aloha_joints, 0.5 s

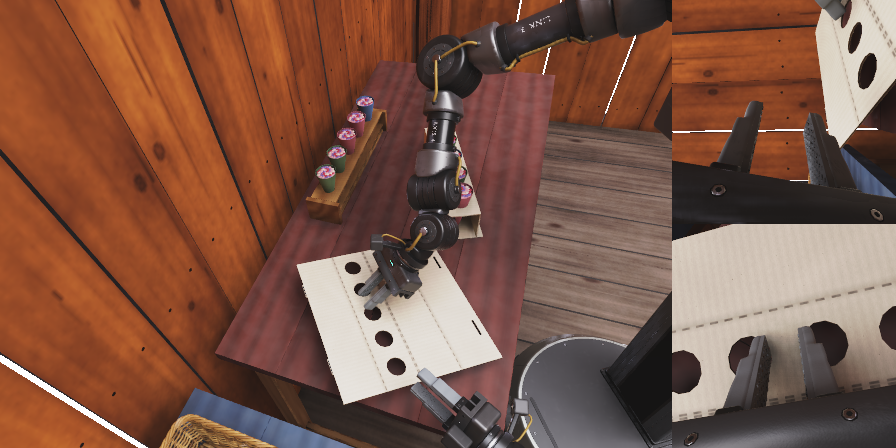R joints 61 33 -113 88 -2 -49 -73, 607 -210 63, 71 7 -71, 10 -100 0, 24. L joints 24 19 -52 66 -10 32 99, 569 19 132, 50 -86 6, 27 9 -96, 35. Torso joints 877. Base. Camera 684 295 899, -5 -66 -75, -97 22 -12
[0.417, 0.325, -0.906, 1.152, -0.182, 0.551, 1.731, 0.32, 1.063, 0.569, -1.970, 1.539, -0.042, -0.851, -1.274, 0.22, 0.877, 0.000, 0.000, 0.000]

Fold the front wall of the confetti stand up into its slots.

[0.473, 0.205, -0.944, 0.860, -0.177, 0.709, 1.680, 0.32, 1.098, 0.679, -2.134, 1.644, 0.260, -0.697, -1.551, 0.19, 0.877, 0.000, 0.000, 0.000]
